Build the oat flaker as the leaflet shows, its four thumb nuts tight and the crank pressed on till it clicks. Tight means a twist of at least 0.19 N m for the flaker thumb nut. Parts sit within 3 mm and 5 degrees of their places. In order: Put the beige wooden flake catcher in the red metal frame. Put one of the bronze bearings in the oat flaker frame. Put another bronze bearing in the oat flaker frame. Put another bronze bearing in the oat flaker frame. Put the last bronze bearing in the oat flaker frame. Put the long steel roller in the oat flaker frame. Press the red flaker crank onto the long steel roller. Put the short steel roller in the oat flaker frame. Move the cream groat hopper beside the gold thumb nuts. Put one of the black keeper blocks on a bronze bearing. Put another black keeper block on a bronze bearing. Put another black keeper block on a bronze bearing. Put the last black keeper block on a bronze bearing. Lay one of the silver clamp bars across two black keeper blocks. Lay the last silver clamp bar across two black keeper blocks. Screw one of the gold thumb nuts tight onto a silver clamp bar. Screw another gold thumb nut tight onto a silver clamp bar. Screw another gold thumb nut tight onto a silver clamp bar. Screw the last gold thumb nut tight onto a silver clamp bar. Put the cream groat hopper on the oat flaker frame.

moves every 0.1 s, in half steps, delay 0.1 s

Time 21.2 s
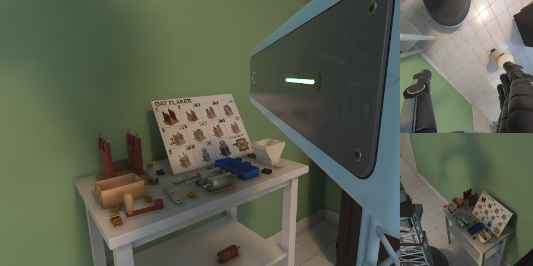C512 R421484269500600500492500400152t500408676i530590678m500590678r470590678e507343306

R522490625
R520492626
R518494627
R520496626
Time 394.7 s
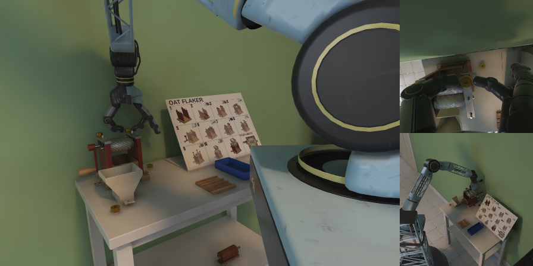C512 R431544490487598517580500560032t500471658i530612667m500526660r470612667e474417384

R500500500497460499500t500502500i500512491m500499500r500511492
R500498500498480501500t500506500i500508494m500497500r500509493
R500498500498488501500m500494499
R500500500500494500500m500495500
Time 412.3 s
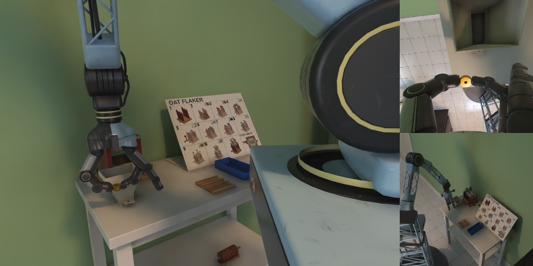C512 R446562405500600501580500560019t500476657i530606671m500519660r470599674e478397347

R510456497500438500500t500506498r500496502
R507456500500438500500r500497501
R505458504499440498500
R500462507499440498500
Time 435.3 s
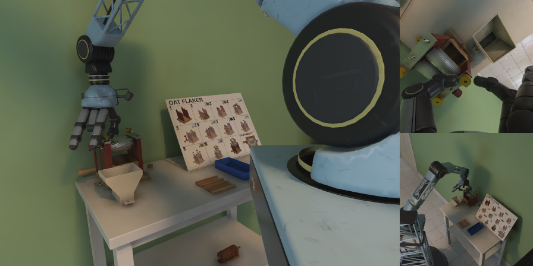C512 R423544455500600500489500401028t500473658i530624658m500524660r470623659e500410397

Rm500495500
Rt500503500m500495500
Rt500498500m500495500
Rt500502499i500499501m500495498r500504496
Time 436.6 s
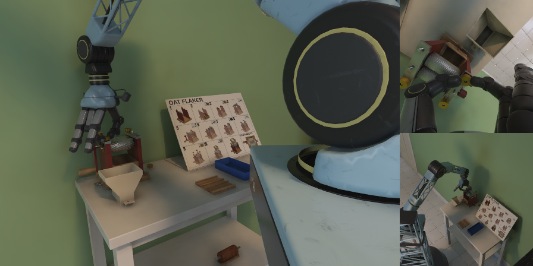C512 R423544455500600501455501411016t500478657i530606671m500517659r470604673e497409394

R499500498500536500500i500493504r500503498
R499500498500536500500
R499500498500538500500
R499500498500538500500i500497501
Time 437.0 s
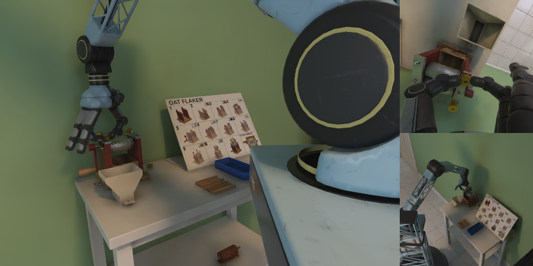C512 R423544455500600501434501425016t500478657i530600674m500517659r470604673e494409392

R499500498500536500500
R499500498500536500500i500497501
R499500498500536500500i500496502
R499500498498536501500
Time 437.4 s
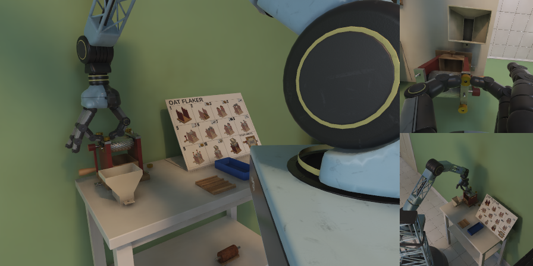C512 R423544455500600501416501446016t500478657i530597675m500517659r470604673e492408389

R499500498500536500500
R499500498500536500500
R499500498500538500500
R499500498500538500500
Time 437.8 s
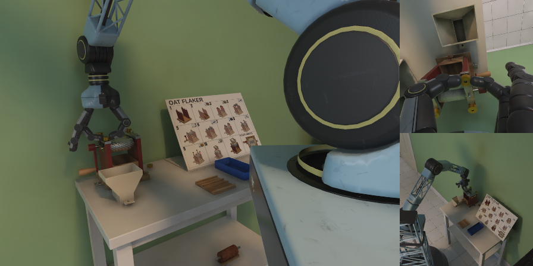C512 R423544455500600500404500472016t500478657i530595677m500517659r470604673e489408387

R501500497500536500500
R501500497501536502500
R501500497501536502500
R501500497500536500500
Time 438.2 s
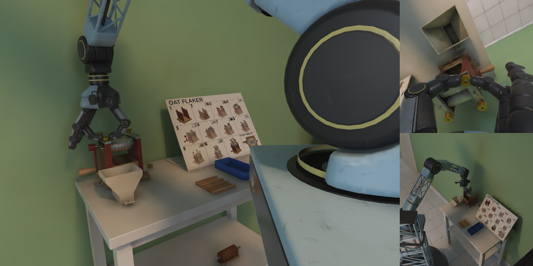C512 R423544455500600500400500503016t500478657i530594677m500517659r470604673e487408385

R501500497500538500500
R501500497500536500500
R501500497500526500500
R501500497500512500500
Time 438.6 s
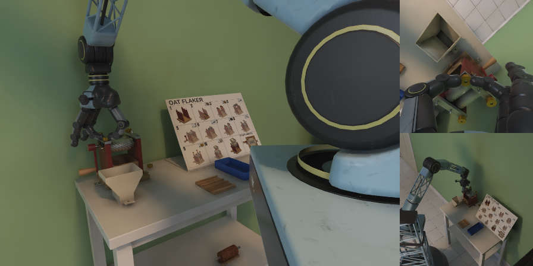C512 R423544455500600500403500525016t500478657i530594677m500518659r470604673e485408383

hold
hold
R500500500500500500500
hold
hold
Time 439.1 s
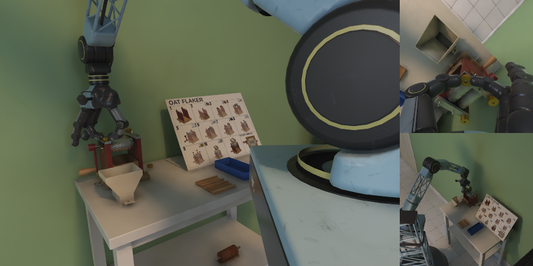C512 R423544455500600500404500527016t500478657i530594677m500517659r470604673e484408383

hold
R501500497500494500500t500513494m500478488r500503498
R501500497500488500500t500505498m500491496r500501499
R501500497500484500500t500499500m500499500r500501500
R501500497500478500500m500500499r500501500
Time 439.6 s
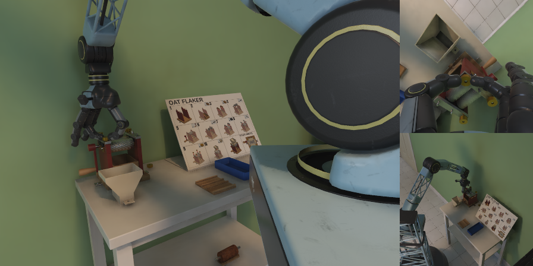C512 R423544455500600500402500520018t500477657i530594677m500519660r470603674e485408383

R501502497500448500500t500499500m500500499
R501502497500418500500
R502500499501406502500t500498500i500502499m500502500r500501499
R501500502501404502500t500495500i500510495m500505500r500507495
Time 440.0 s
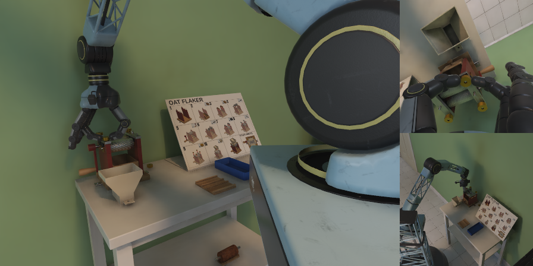C512 R423544454500600500406500467021t500476657i530595677m500520660r470603673e490408388

R501500502502404499500t500494501i500517491m500506500r500512492
R501500502502404499500i500522486m500504500r500511492
R500500500500406500500t500499500i500519487r500516488
R501498502500406500500t500501500r500510492
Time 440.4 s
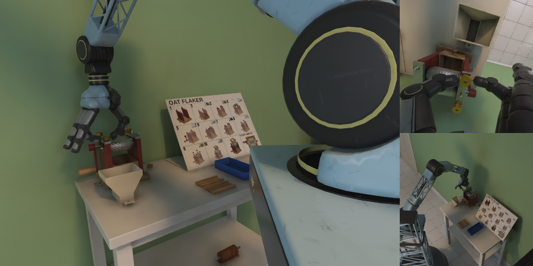C512 R423544455500600501445501417031t500471658i530613666m500525660r470610669e496409394

R501500502500426500500t500502500i500508494r500509493
R502500499500460500500i500504496r500509492
R502500499500484500500t500505500m500496500
R500500500500492500500m500495500
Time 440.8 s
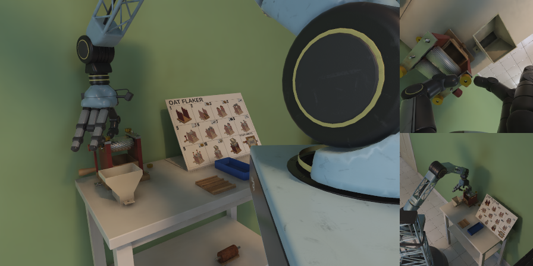C512 R423544455500600501488501401029t500473658i530621660m500525660r470620661e500410397

R500500500500494500500t500504500
Rt500498500m500495500
Rm500495500
Rm500495500
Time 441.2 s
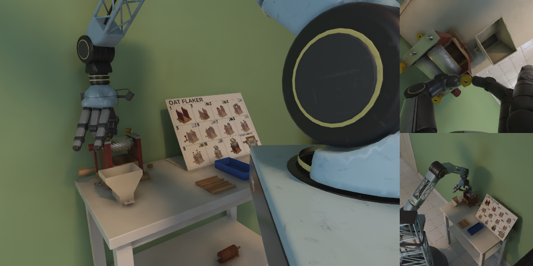C512 R423544455500600501491501400022t500475658i530620661m500520660r470621661e500410397

Rt500504498i500504497m500494497r500503497
R500500500500502500500t500511495i500500499m500486491r500499500
R501500502500506500500t500514494i500495504m500481488r500495504
R500498500500516500500t500513494i500492506m500481488r500493505
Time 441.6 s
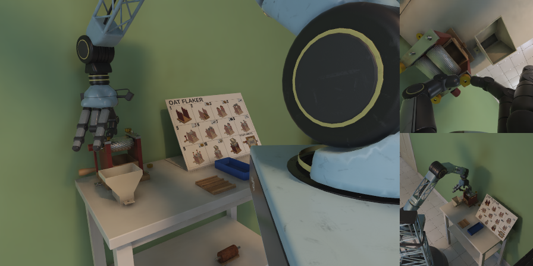C512 R423544455500600501489501401017t500477656i530620661m500517659r470616664e500410397

R500498500500528500500t500512496i500492506m500482491r500494504
R500498500500536500500t500509497i500492506m500485493r500496503
R500498500500538500500t500510496i500492505m500483492
R499500498498538501500t500512494i500492505m500480488r500502499
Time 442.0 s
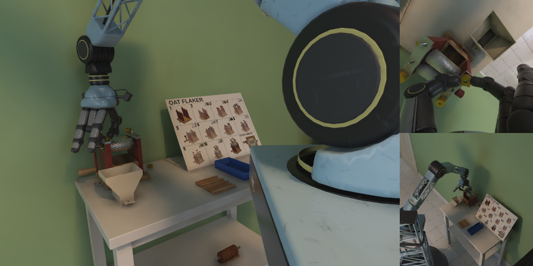C512 R423544455500600501468501405017t500477657i530611667m500518660r470606671e497409395

R499500498498536501500t500513493i500492505m500477486
R500500500500536500500t500515492i500492505m500475484
R500500500500536500500t500516492i500493504m500474484
R500500500500538500500i500496502
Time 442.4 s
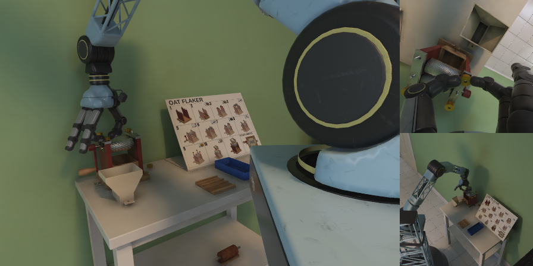C512 R423544455500600500440500420016t500478657i530601674m500517659r470608670e495409393

R500500500500538500500
R499500498500536500500t500515492i500498501
R499500498500536500500
R499500498500536500500
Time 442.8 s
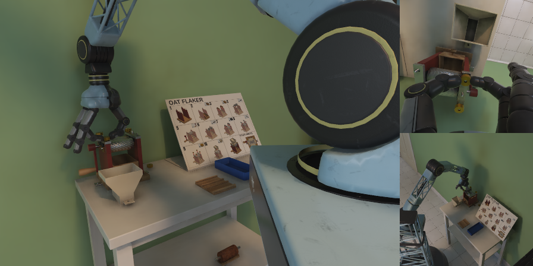C512 R423544455500600500422500437016t500478657i530598675m500517659r470608670e492408390

R501500497500536500500
R501500497500536500500
R499500498500536500500
R499500498500538500500
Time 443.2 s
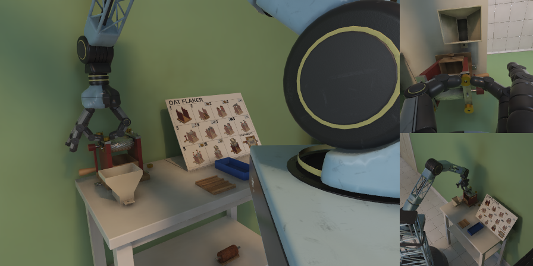C512 R423544455500600500406500465016t500478657i530598676m500517659r470608670e490408388

R501500497500538500500
R501500497500536500500
R501500497500536500500
R501500497501536502500
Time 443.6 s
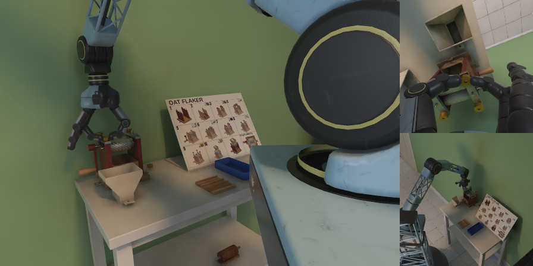C512 R423544455501600500401501489016t500478657i530598676m500517659r470608670e487408385

R501500497501536502500
R501500497500536500500
R501500497500536500500
R501500497500528500500
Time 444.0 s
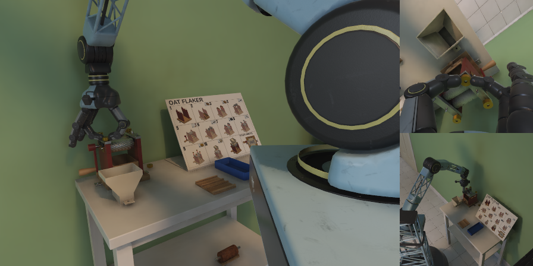C512 R423544455500600501402500521016t500478657i530598676m500517659r470608670e485408383

hold
hold
R500500500500500500500
hold
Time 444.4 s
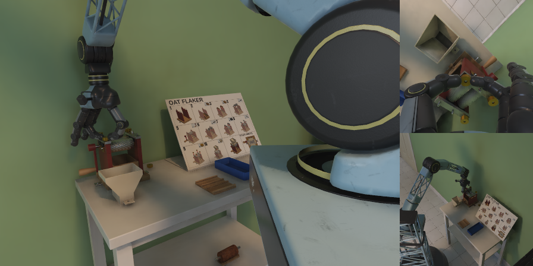C512 R423544455500600500404500527016t500478657i530598676m500517659r470608670e484409383

hold
hold
hold
R501500497500494500500t500509496m500484492
R501500497501488502500t500501500m500498500
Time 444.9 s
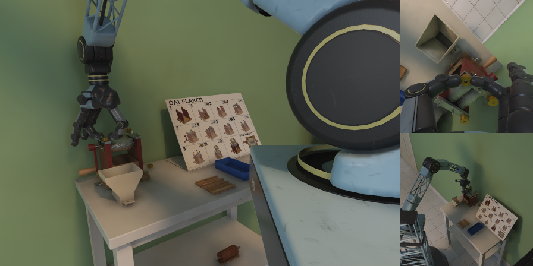C512 R423544455500600500403500525016t500478657i530598676m500517660r470608670e484408383

R501500497501486502500t500499500m500499500
R501500497500478500500m500500499
R501502497500448500500t500499499
R502500499500420500500t500499499m500500499
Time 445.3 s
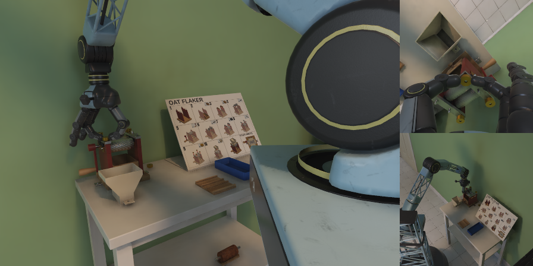C512 R423544455500600500400500510020t500476657i530598676m500519660r470608670e487408385

R503500501500406500500t500495500m500503500
R501500502500404500500t500494501i500513492m500506500r500508494
R500500500500404500500t500494501i500516490m500506500r500512491
R500498500500404500500t500498501i500516490m500504500r500512491
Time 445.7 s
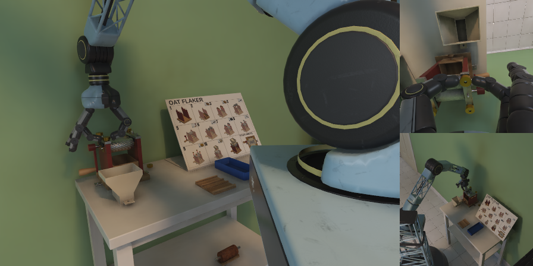C512 R423544455500600500424500435030t500471657i530606670m500524660r470614666e493408391

R501500502500406500500t500501501i500515489m500501500r500509493
R503500501500406500500t500503501i500512491r500506495
R503500501500426500500t500502500i500509493m500499500r500504496
R500498500500460500500i500505496r500503497
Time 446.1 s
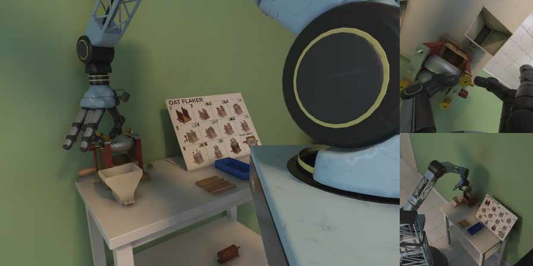C512 R423544455500600500476500403030t500472658i530621660m500526660r470623659e499410396

R498500501500484500500t500504500i500502498m500496500
R500500500500492500500m500495500
R500500500500494500500t500504500m500495500
Rt500504500m500495500
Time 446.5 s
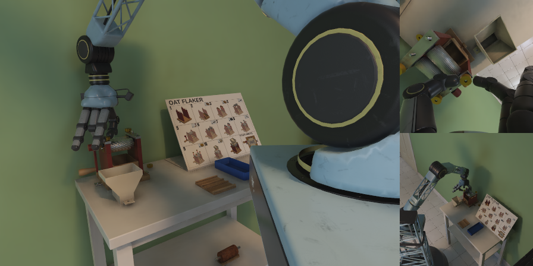C512 R423544455500600500491500400022t500475658i530622659m500521660r470621660e500410397

R499500498t500499500m500495500
Rm500499499
Rt500506496i500501499m500489494r500501499
R500500500500502500500t500513493i500497502m500480488r500497502
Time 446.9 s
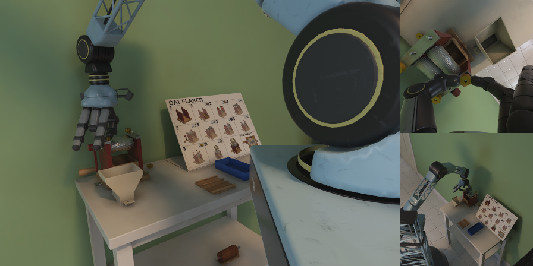C512 R423544455500600500491500400019t500476657i530621661m500518659r470621661e500410397

R500500500500506500500t500517490i500494505m500475484r500494505
R500498500500516500500t500516492i500493506m500476485r500493506
R500498500500528500500t500517492i500494504m500475485r500495504
R500498500500536500500i500495503r500495503
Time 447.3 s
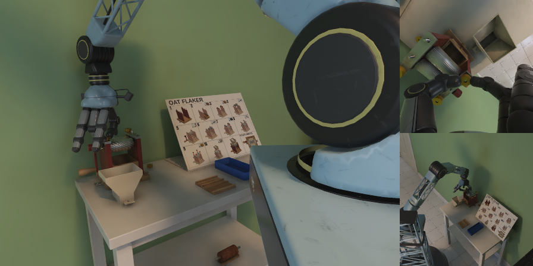C512 R423544455500600500479500402016t500478657i530612667m500517659r470613667e499410396

R500498500500538500500i500496503
R499500498500538500500i500493504r500497502
R499500498500536500500m500474484r500494503
R501500497500536500500i500497501r500494504
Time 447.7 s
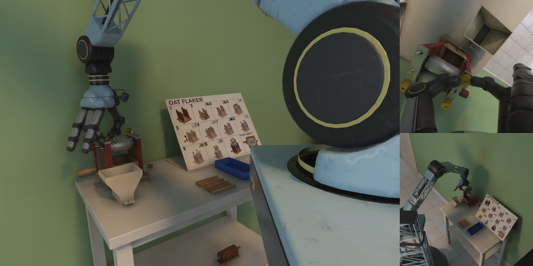C512 R423544455500600500452500412016t500478657i530604672m500517659r470608670e496409394

R499500498500536500500i500496502r500495503
R499500498500538500500i500495502r500495502
R501500497500538500500i500494503r500498501
R501500497500536500500i500495502r500498501
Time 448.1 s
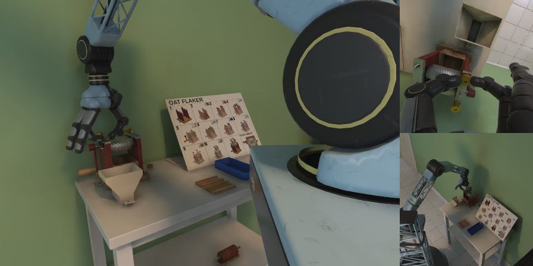C512 R423544455500600500427501432016t500478657i530599675m500517659r470601674e493409391

R499500498500536500500i500495502r500496502
R499500498500536500500r500497501
R501500497500536500500
R501500497500536500500r500498501
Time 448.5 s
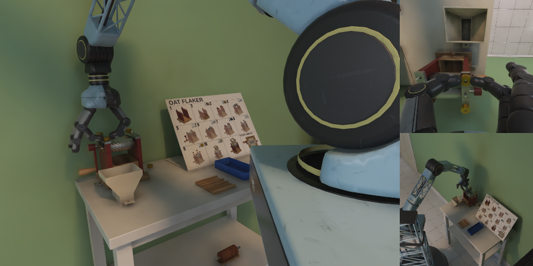C512 R423544455500600500412501452016t500478657i530595676m500517659r470598675e491408389

R501500497500538500500r500497501
R499500498500538500500
R499500498501536502500
R501500497501536502500
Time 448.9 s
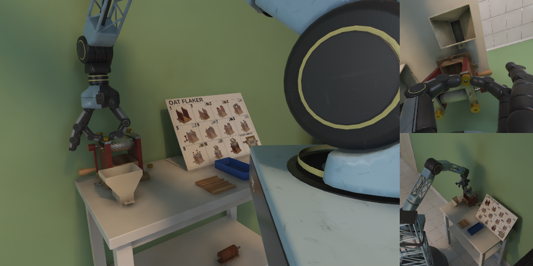C512 R423544455500600501402500479016t500478657i530595676m500517659r470595676e488408387

R501500497500536500500
R501500497500536500500
R501500497500536500500
R501500497500538500500
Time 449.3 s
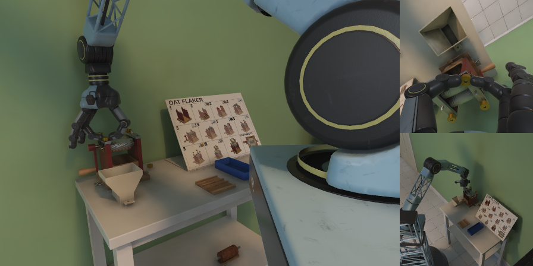C512 R423544455500600500401500511016t500478657i530595676m500518659r470595676e486408384

R499500498500538500500
R501500497500526500500
R500500496500510500500
hold
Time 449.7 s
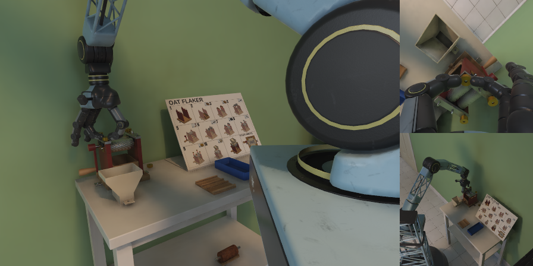C512 R423544455500600500404500526016t500478657i530595676m500518659r470595676e484408383

hold
R500500500500500500500
hold
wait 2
R501500497501494502500t500513494m500478488
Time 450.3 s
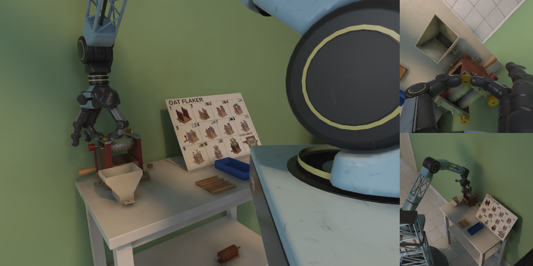C512 R423544455501600500404500527016t500478657i530595676m500518659r470595676e484409383

R500500496501488502500t500505498m500491496
R500500496500484500500t500499500m500499500
R501500497500476500500m500500499
R501502497500448500500m500500499
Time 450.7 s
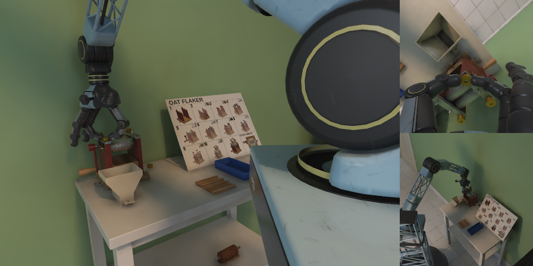C512 R423544455500600500401500514019t500477657i530595676m500519660r470595676e486408384

R502500499500420500500t500499499m500500499
R500500500500406500500t500497500m500501500
R500500500500404500500t500495500i500509496m500505500r500509496
R501500502500406500500t500495500i500517491m500506500r500517491
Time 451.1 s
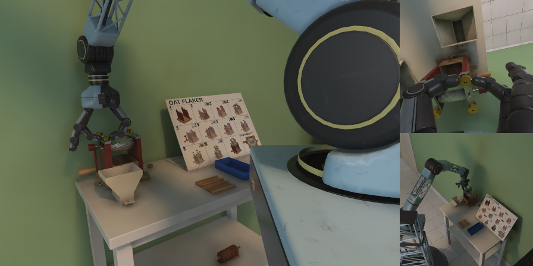C512 R423544454500600500419500442026t500473657i530599674m500522660r470599674e491408389

R501500502500406500500t500496500i500517491m500504500r500517490
R503500501500404500500t500499501i500516489r500516489
R502498499500404500500t500501501i500514489r500515489
R501498502500428500500i500511491
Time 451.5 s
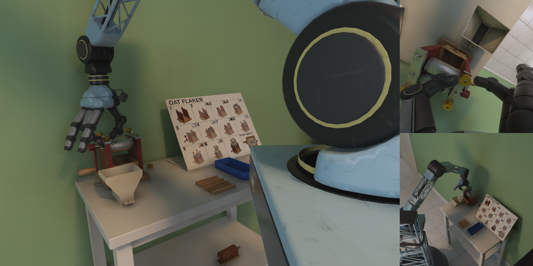C512 R423544455500600500477500403030t500471658i530619662m500525660r470620661e498409395

R501500502500462500500t500502500i500508493r500507494
R500502500501482502500t500505500m500496500
R499500498501490502500t500505500m500495500
R500500500500494500500m500495500
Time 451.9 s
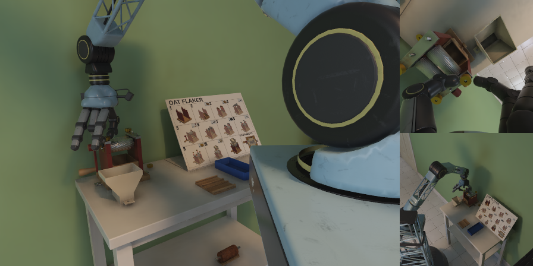C512 R423544455500600501490501400024t500475658i530624657m500523660r470624657e500410397

Rt500499500m500495500
Rm500495500
Rt500502499i500500501m500495498r500499501
Rt500510495i500497503m500486492r500495505
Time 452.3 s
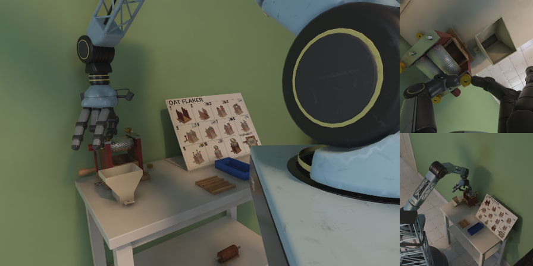C512 R423544455500600501491501400020t500475658i530625656m500518660r470624657e500410397

R500500500500502500500t500516492i500493506m500477485r500493506
R500498500500504500500t500516491i500491508m500475484r500493506
R500498500500510500500t500517492i500491507m500474485r500492506
R500498500500522500500i500494504r500492506
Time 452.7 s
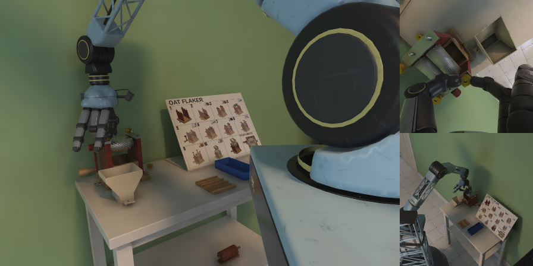C512 R423544455500600501485501401016t500478657i530613667m500517659r470615665e499410397

R500498500500532500500i500495504r500492506
R499498498500536500500i500495503m500474484r500492505
R499500498500536500500i500494504r500492505
R499500498500536500500
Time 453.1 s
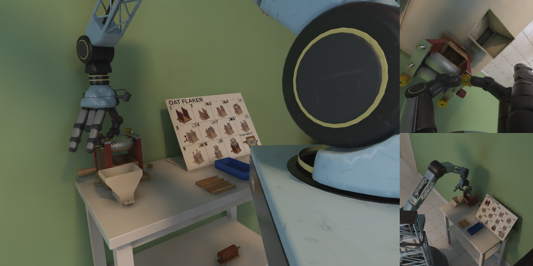C512 R423544455500600501459501409016t500478657i530606671m500517659r470606671e497409395

R501500497498538501500i500496502r500493504
R499500498498538501500
R499500498500536500500
R501500497500536500500i500497502r500497501
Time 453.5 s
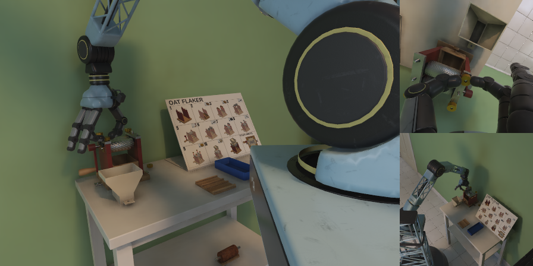C512 R423544455500600501435500424016t500478657i530603673m500517659r470600674e495409392

R501500497500536500500i500496502
R499500498500538500500r500498501
R499500498500538500500i500499500r500497501
R501500497500536500500i500498501r500496501
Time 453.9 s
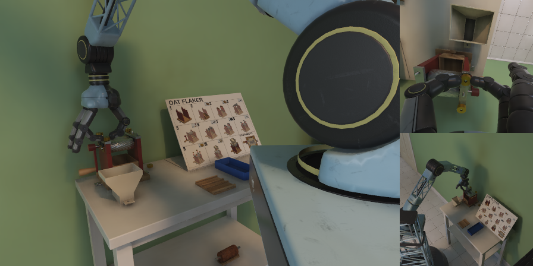C512 R423544455500600500416500445016t500478657i530599675m500517659r470597676e492408390

R501500497500536500500
R501500497500538500500
R499500498500538500500
R499500498500538500500
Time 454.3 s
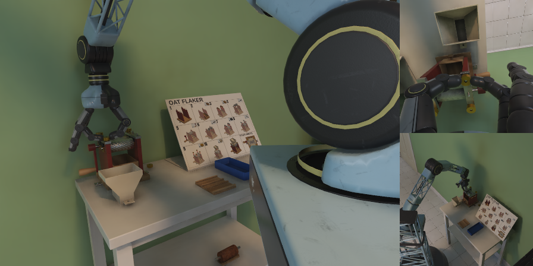C512 R423544455501600500404501471016t500478657i530598676m500518659r470594676e489408388

R501500497500536500500
R501500497501528502500
R501500497501518502500
R500500500500500500500
